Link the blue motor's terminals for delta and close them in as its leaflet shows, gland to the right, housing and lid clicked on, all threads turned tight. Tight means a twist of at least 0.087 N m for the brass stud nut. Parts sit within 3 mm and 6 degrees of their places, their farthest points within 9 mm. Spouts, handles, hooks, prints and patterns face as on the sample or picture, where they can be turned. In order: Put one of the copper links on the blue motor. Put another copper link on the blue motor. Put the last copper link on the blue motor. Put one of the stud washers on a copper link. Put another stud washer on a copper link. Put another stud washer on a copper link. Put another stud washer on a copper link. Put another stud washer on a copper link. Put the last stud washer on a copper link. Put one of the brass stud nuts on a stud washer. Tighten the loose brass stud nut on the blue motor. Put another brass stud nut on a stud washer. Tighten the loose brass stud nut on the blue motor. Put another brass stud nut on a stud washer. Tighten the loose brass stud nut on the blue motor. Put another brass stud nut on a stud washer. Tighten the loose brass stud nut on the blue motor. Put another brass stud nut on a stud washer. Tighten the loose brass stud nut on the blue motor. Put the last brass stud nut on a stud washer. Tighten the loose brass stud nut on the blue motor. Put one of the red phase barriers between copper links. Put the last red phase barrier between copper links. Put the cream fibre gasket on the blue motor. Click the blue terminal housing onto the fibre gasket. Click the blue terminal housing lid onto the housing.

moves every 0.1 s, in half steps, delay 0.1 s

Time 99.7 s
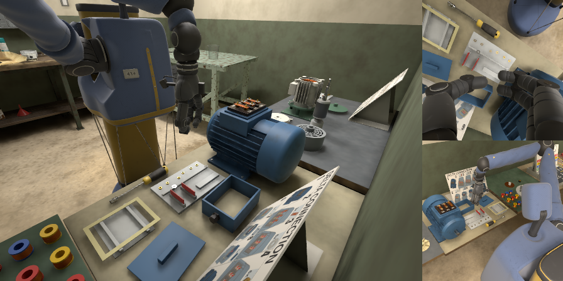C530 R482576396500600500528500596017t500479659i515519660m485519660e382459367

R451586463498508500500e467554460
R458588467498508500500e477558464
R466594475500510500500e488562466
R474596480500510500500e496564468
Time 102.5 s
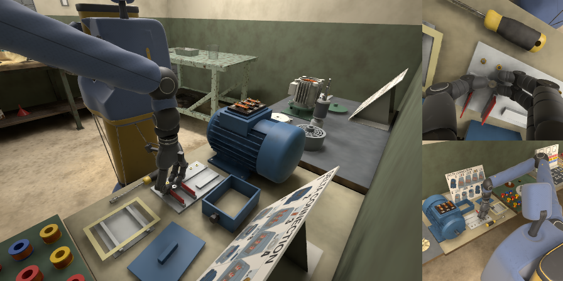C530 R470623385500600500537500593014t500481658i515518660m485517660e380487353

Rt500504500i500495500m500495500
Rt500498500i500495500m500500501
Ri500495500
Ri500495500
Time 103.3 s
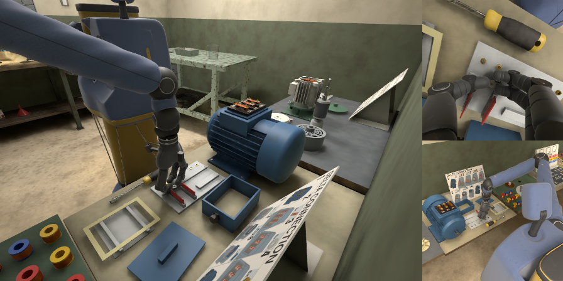C530 R470623385500600500537500593006t500483658i515509659m485514660e380487353

Rt500503499
Rm500497499
Ri500499500
hold
R500498502
R500492502
R502482502
R502466504
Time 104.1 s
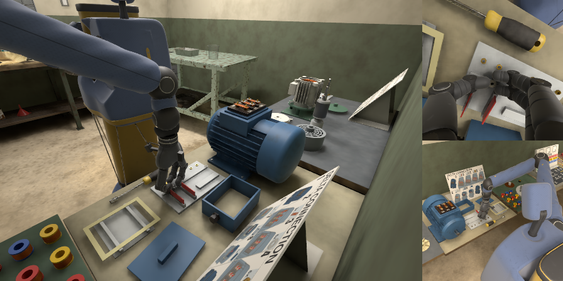C530 R470622385500600500537500593005t500484659i515508659m485515660e380486353

R502450504t500503499m500495498
R504432506500504500500e486464512
R508418508500508500500e486454516
R518406514500514500500e492452520
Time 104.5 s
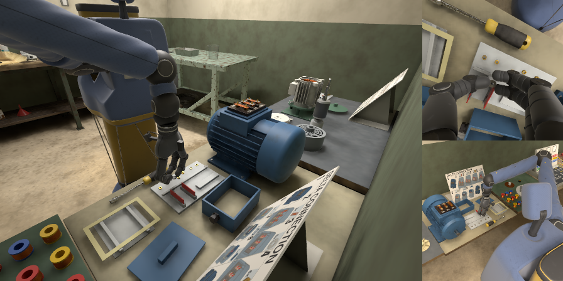C530 R471610386500600500539500592005t500484659i515508659m485515661e377481354

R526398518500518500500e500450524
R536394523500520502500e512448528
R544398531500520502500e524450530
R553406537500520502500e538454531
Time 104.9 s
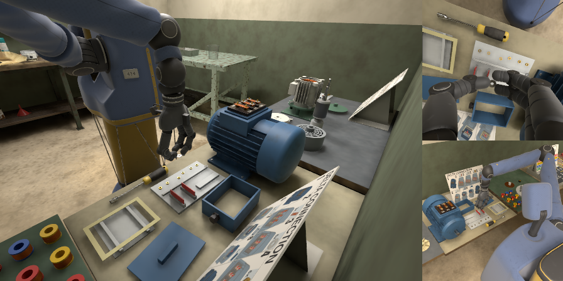C530 R477589390500600500551500586005t500484659i515508659m485514661e377469360

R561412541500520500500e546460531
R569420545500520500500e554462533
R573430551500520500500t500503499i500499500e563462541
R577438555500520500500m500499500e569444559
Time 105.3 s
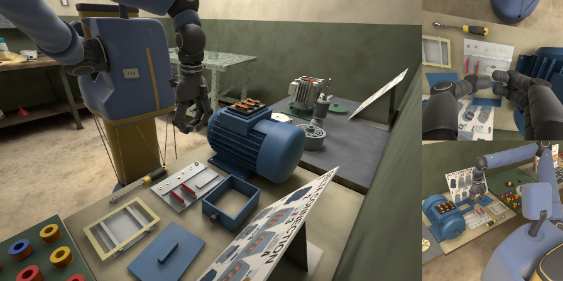C530 R490571399500600500563500578000t500487658i515508659m485510659e387459367

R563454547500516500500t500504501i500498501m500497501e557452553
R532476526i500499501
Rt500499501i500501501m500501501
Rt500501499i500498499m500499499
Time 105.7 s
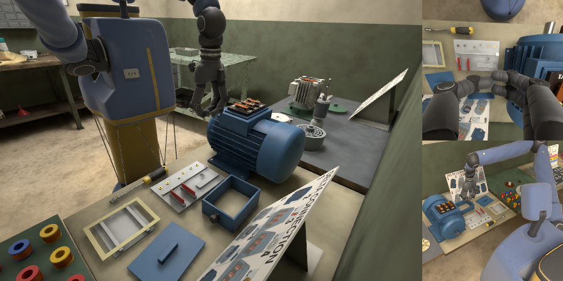C530 R501564406499600500570500571000t500490658i515507660m485508660e398449377

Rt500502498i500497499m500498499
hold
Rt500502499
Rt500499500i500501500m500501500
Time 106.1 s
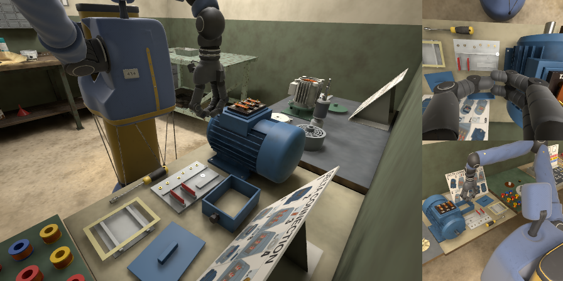C530 R501564406500600500570500572000t500491657i515505659m485507659e398450377

Rt500494501i500507500m500507501
Rt500490501i500513500m500511501
Rt500490501i500513501m500511501
hold
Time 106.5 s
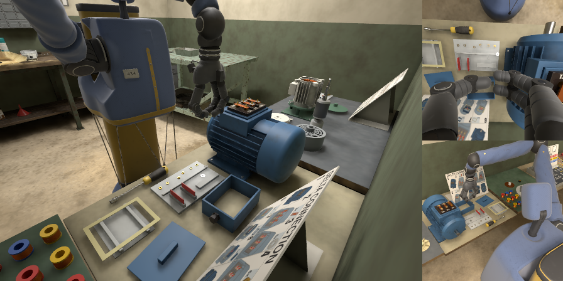C530 R500564405500600500570500572007t500484658i515513659m485514660e398450377

hold
Ri500501500
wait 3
R500490502
R498482502
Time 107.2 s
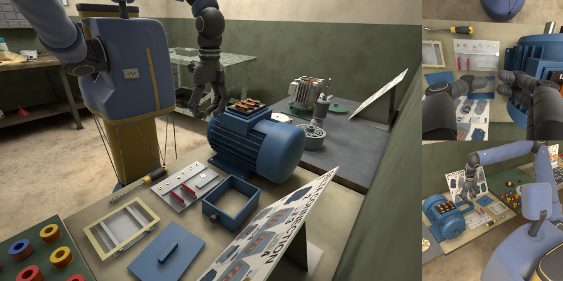C530 R500564405500600500570500572017t500479658i515519660m485519660e398450377

R492484504
R484496506500498500500
R478526508500484500500
R478558510500468500500
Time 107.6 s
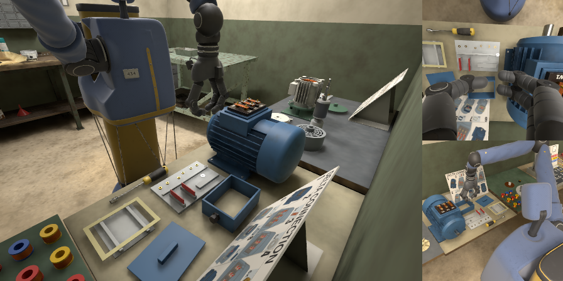C530 R498562406500600500568499573017t500479658i515519660m485519660e395450376

R482586514502448500500e514532480
R488600518502430500500e524536482
R494602520502424500500e534540484
R498604520502424500500e540546483
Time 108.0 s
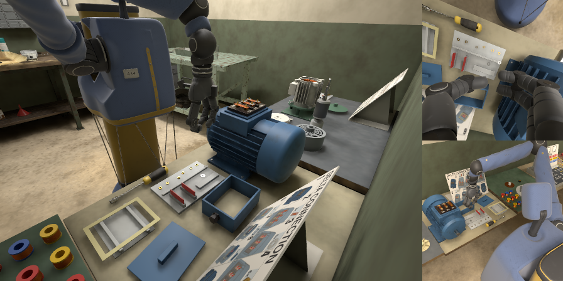C530 R495579408499600501539499592017t500479658i515519660m485519660e398455373

R502606518502422498500e544548485
R504602518502426498500e546548489
R506590518502440498500e544546491
R508576516502458498500e538542491
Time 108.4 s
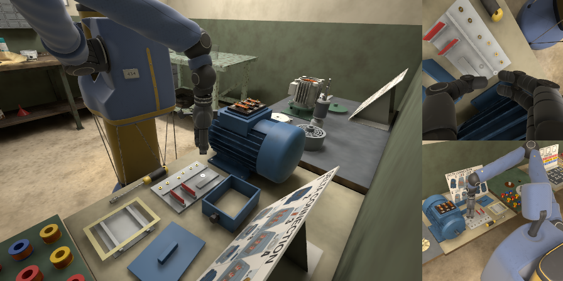C530 R495602412498600502483498598017t500479658i515519660m485519660e408464371

R508560514500476498500
R506546512500492498500
R504530508
R500516504
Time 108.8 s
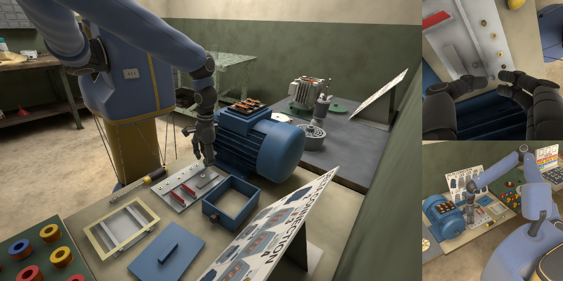C530 R497617414498600503463497593017t500479658i515519660m485519660e417473370

R500506502
hold
hold
hold
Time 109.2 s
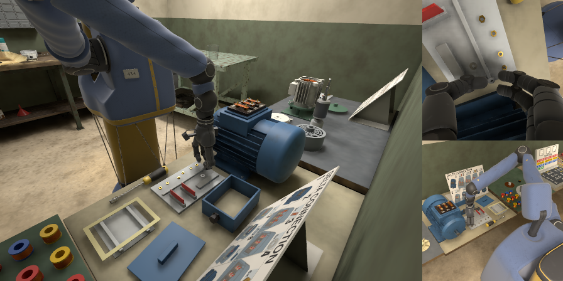C530 R497619414499600503463497593017t500479658i515519660m485519660e417474369

R500506502500498500500
R500514502500496500500
R500514502
R500510502
hold
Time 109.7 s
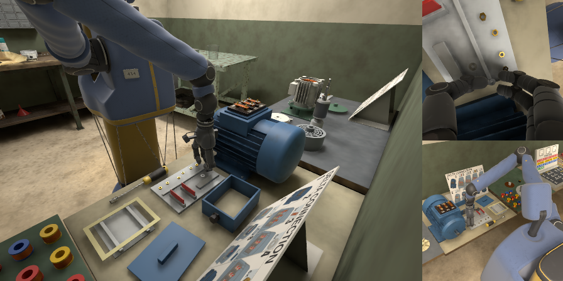C530 R497621414499600503462497592017t500479658i515519660m485519660e418476369

R500500504
hold
hold
R500498502
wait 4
R500494502
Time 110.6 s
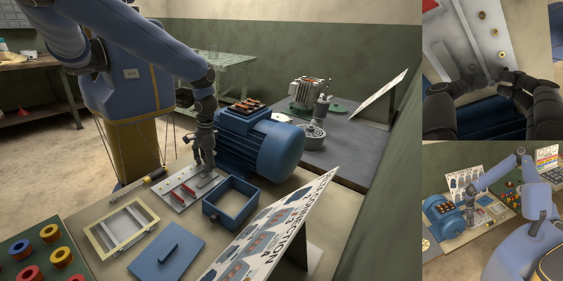C530 R497622414499600503462497592017t500479658i515519660m485519660e418476369

R500490502
R500486502
R500484502e498488504
R500484502e498488504
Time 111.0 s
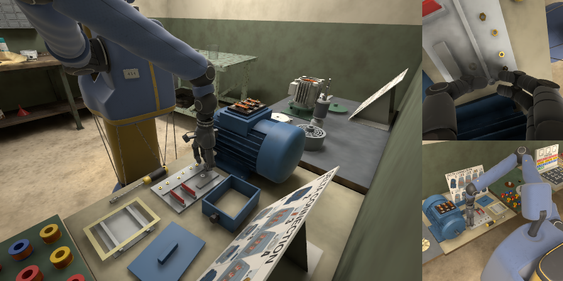C530 R497620414499600503462497592017t500479658i515519660m485519660e417474369

R500486502
hold
R500496502
hold
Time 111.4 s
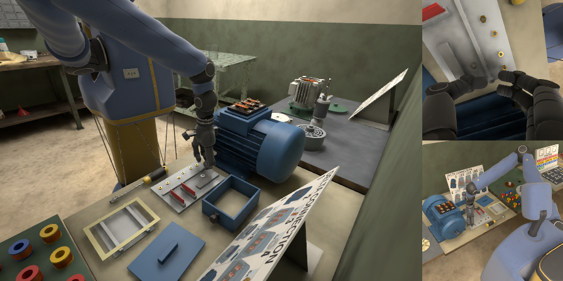C530 R497619414499600503462497592017t500479658i515519660m485519660e417473370

hold
R500508504496498498500
R500518504494496498500
R500518504496496498500
R500510502
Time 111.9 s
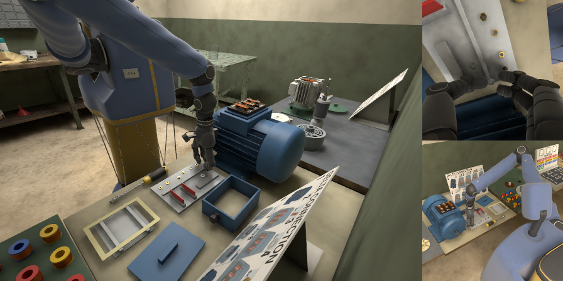C530 R497622415500600500460500592017t500479658i515519660m485519660e419475370

hold
R500500502
hold
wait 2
Rt500505500i500495500m500495500
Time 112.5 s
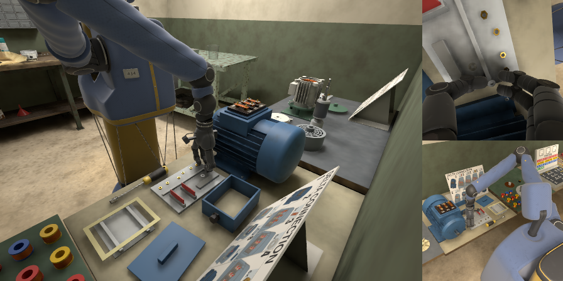C530 R497623414500600500460500591017t500479658i515519660m485519660e419475370

hold
Rt500505500i500495500m500495500
Rt500504500i500495500m500495500
Rt500503500i500495500m500495500
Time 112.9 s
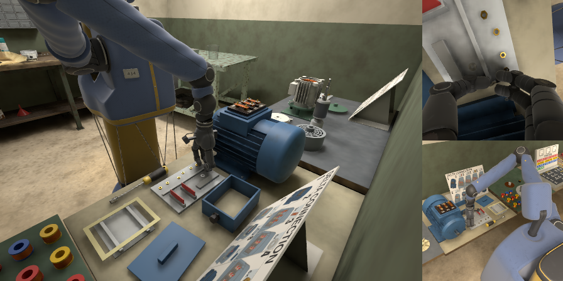C530 R497623414500600500460500591007t500485658i515514660m485514660e419475370

Rt500503500i500495500m500495500
Rt500504500i500495500m500495500
Rt500504500i500496500m500496500
Rt500504500
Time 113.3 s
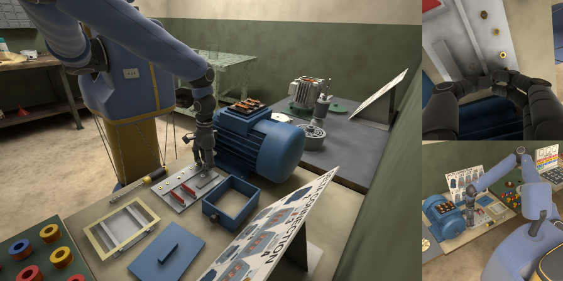C530 R497623414500600500460500591000t500489659i515508660m485509660e419475370

Rt500501499i500498499m500498499
Rt500502498i500497498m500497498
hold
hold
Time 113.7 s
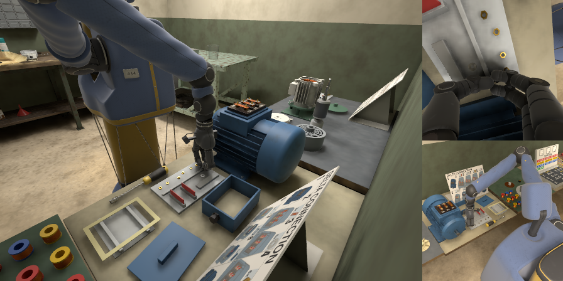C530 R497623414500600500460500591000t500491658i515506659m485506659e419475370

Rt500501500i500499500m500499500
Rt500495501i500505501m500505501
Rt500490501i500511501m500511501
Rt500489502i500513501m500513501
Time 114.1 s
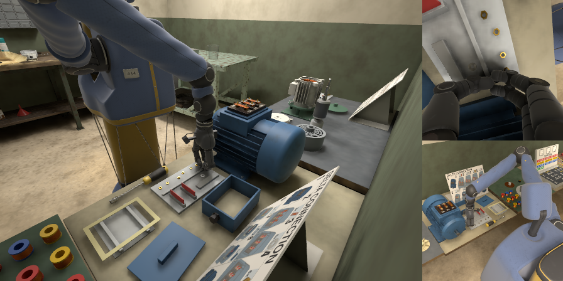C530 R497623414500600500460500591000t500487658i515509660m485509660e419475370

Rt500492500
Rt500496500
hold
hold
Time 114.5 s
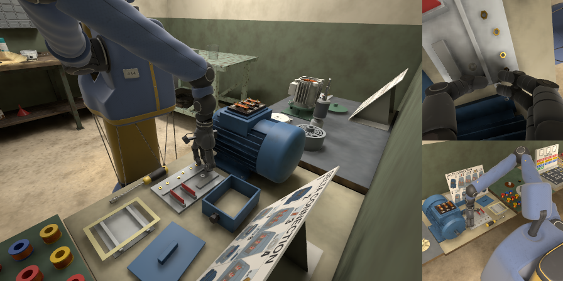C530 R497623414500600500460500591017t500479658i515519660m485519660e419475370

R500496502
R500492502
R500488502
R500484502
R500484502
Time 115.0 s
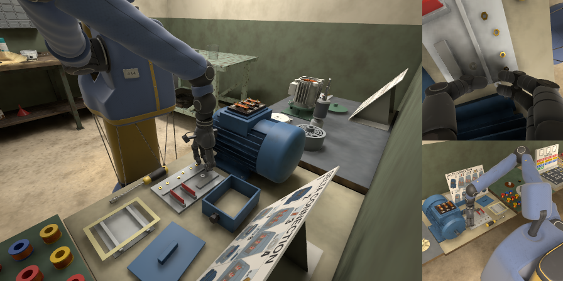C530 R497621414500600500460500591017t500479658i515519660m485519660e418474370

R500486502
R500490502
hold
hold
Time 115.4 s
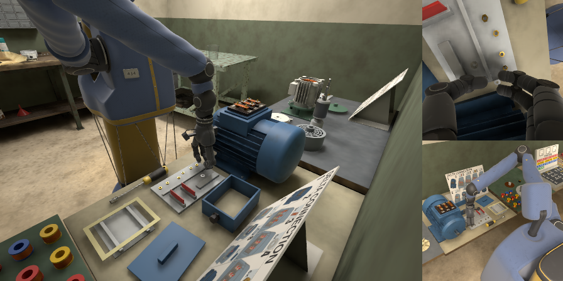C530 R497619414500600500460500591017t500479658i515519660m485519660e417473370

hold
R500492502t500493500i500508500m500508500
R500486502t500484502i500516501m500516501
R500478504t500482508i500524513m500524513
R500470504502496500500t500478517i500518515m500518515
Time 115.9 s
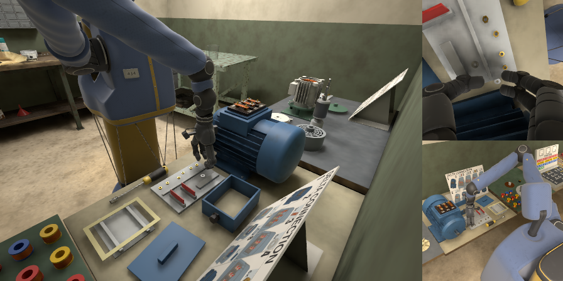C530 R497617414500600500460500591037t500469660i515529661m485529661e417472370

R498460508512476494500t500485515i500510512m500510512e454486487
R494456516526454488500i500507507m500507507e426496471
R490464530532444484500
R489478544530446482500
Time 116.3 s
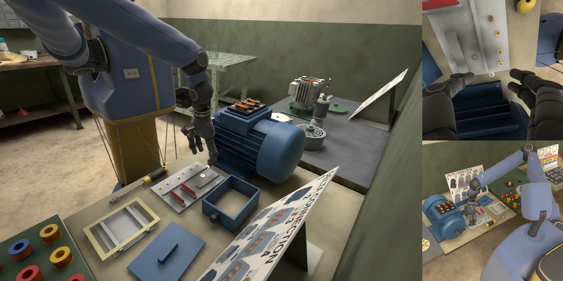C530 R496609417505599513440493579072t500451677i515546677m485546677e408469368

R491504544518466488500
R495526534508488494500
R498534520
R498530508
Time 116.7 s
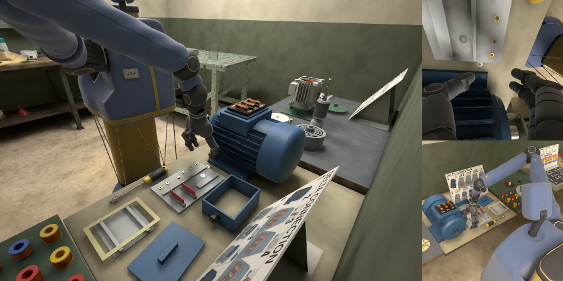C530 R495613425508597525424490564074t500451676i515548678m485548678e401476362

R498520504e506512496
R498512502
hold
hold
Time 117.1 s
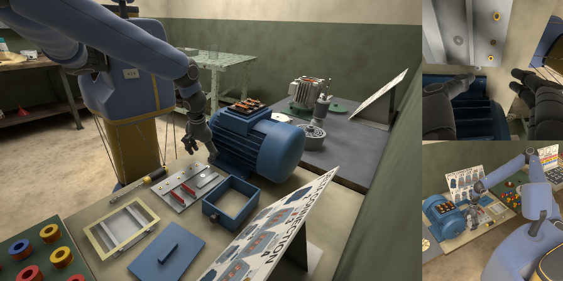C530 R494616425508596525424490564074t500451676i515548678m485548678e402477362

hold
R496500508
R492502514
R488508518
R486512516
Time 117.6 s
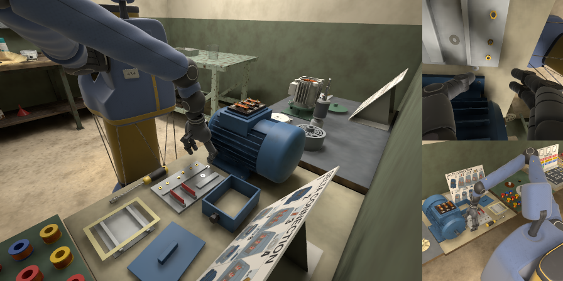C530 R493617427508596525424490565074t500451676i515548678m485548678e402478361

R490514512
R494512508
R498510504
R498506502
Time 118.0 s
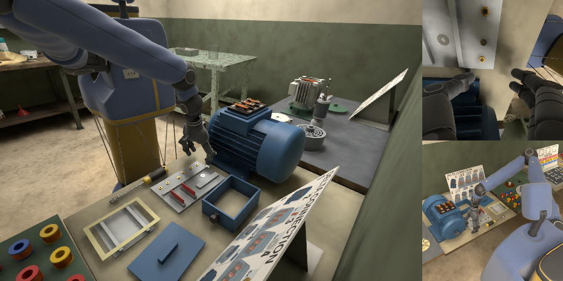C530 R491620429508596525424490565074t500451676i515548678m485548678e403480361

R498502504
R496500506
R494500510
R492498512
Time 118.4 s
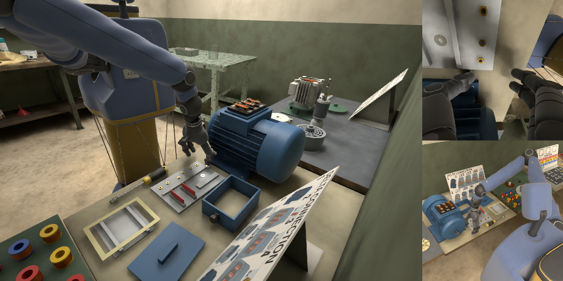C530 R491621430509596525424490565074t500451676i515548678m485548678e403481360

R490498514t500499501
R488498514500500502500
R486498516
R484500520t500501500e500500500
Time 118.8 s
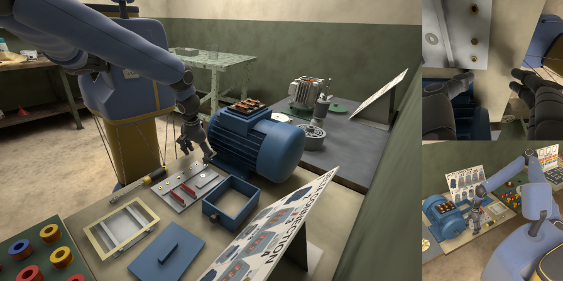C530 R488621432508597525424490565076t500450677i515548678m485548678e403481360

R482500522e498500500
R482500520e496502498
R482500520e496504496
R482500520t500501500e496504496
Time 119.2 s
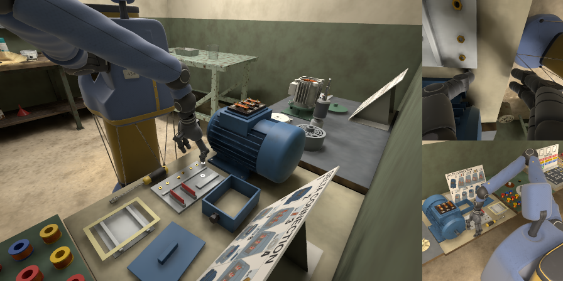C530 R485621436508597524424490565075t500450677i515548678m485548678e402480361

R482500520e498504498
R482500520
R482500520t500501500
R484498520
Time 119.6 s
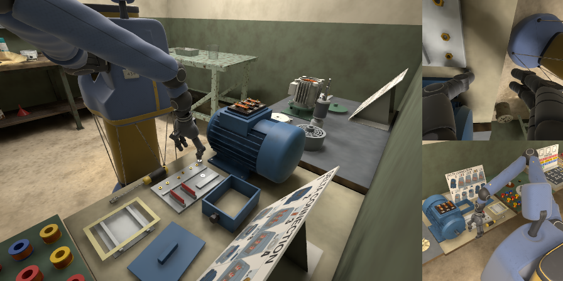C530 R481621440508597524424490565075t500451677i515548678m485548678e402480361

R482498520
R482500520t500501500
R486500518
R488498516
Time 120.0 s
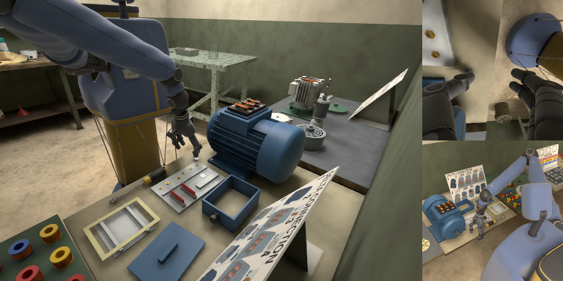C530 R477621444508597524424490565074t500451677i515548678m485548678e402480360

R488498514
R490500512e498500498
R494500510e500498500
R496498508
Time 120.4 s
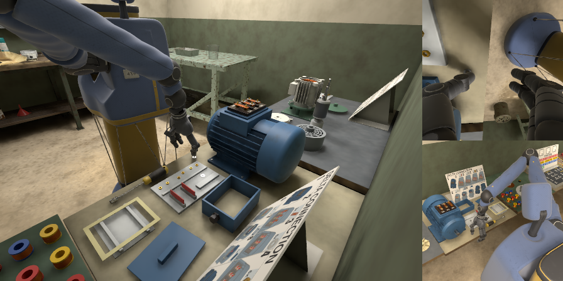C530 R475621446508597525424490565074t500451677i515548678m485548678e403479361

hold
hold
R500494502t500499500
R500490502
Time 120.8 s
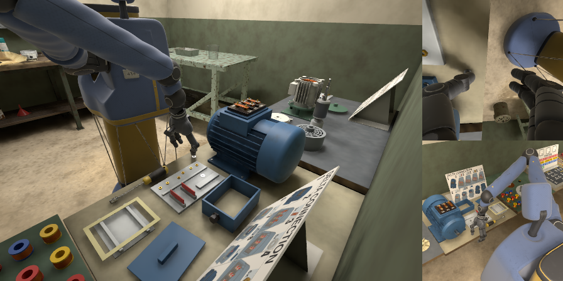C530 R475620446508597525424490565074t500452677i515548678m485548678e402479361

R500484502
R500482504
R500486504
hold
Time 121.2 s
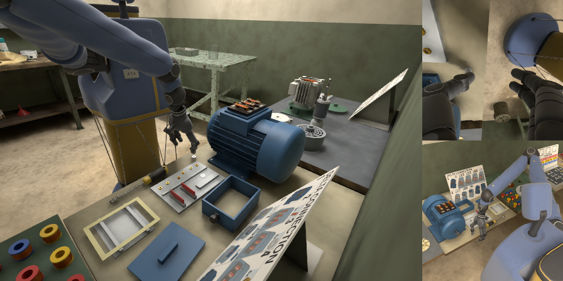C530 R475618446508597525424490565075t500451677i515548678m485548678e401477361

hold
R500498502
Rt500504495i500496496m500496496
R500494502t500509489i500488484m500488484
R500488502t500512484i500487483m500487483
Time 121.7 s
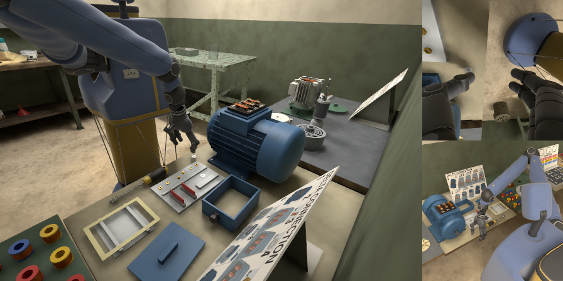C530 R475617446508597525424490564064t500455672i515542673m485542673e401477361

R500478502t500512487i500489487m500489487
R500470502500502500500t500508492i500490495m500490495
R502462502498514504500i500490498m500490498
R504454500494528510500t500503498i500487499m500487499e498458520
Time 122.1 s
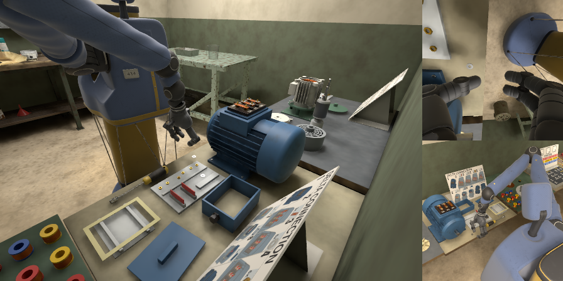C530 R475613446508597525426489566040t500468659i515530661m485530661e399475362

R508444498490546514500t500504500i500494500m500495500e506442532
R512440494488560516500t500506500i500495500m500495500e511440538
R520456484486566516500t500507501i500497500m500497500e523454536
R528480474484568516500e538474531
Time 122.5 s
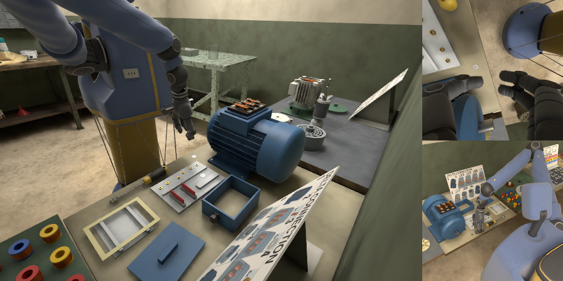C530 R477602445506599516456489589026t500472658i515521660m485521660e400464368

R526516476484568514500t500504500e556498525
R520544482484566510500t500504500e566516519
R514560488486554506500t500501499i500499500m500499500e566530511
R510560492490538504500t500502500i500501500m500500501e558536505
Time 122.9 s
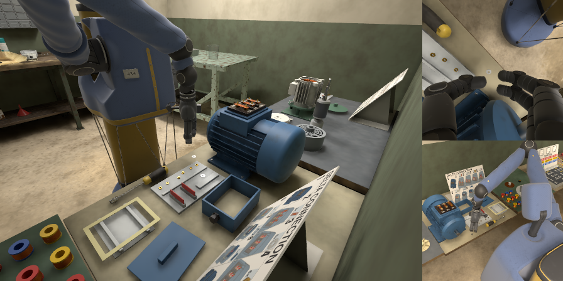C530 R482608439501600502508497600018t500478659i515519660m485519660e414463374

R504554498494520502500i500501500m500501500
R502546500m500501500
R500536500t500501500
R500528500
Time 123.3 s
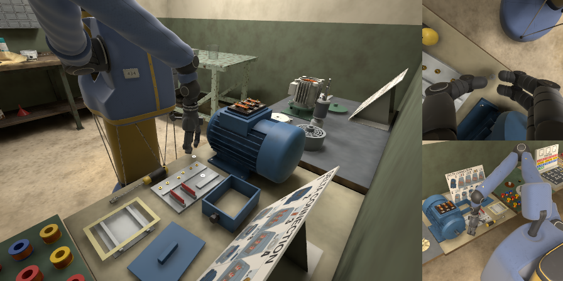C530 R483618438500600500517500599018t500479659i515519660m485519660e421469374

R500518502
R500510504
hold
hold
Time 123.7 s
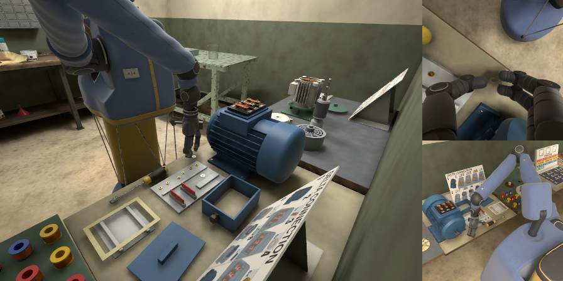C530 R483622438500600500517500599018t500479659i515520660m485520660e423473373

Ri500499500
hold
R502500502
R504506502500498500500
R504514504500496500500
R502516504
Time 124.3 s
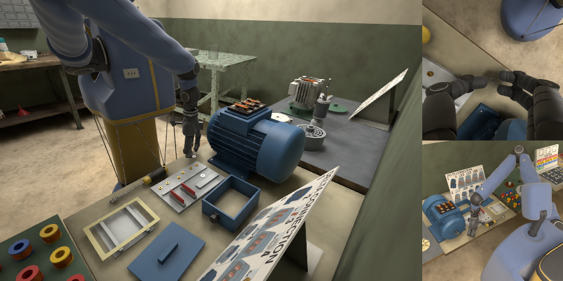C530 R483623438500600500516500599017t500479659i515519660m485520660e424474373

R500514504e508508502
R500510504e506506502
R500506502
R500504502
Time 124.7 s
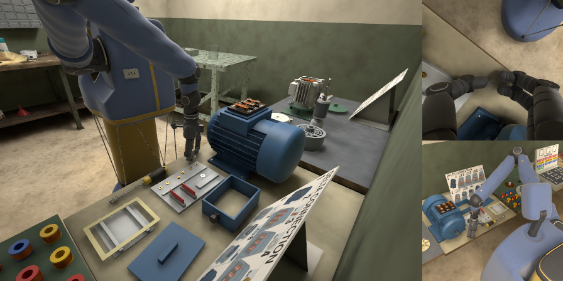C530 R483626438500600500515500599017t500479659i515519660m485520660e426476373

R500504502
hold
hold
Rt500504500i500496500m500496500
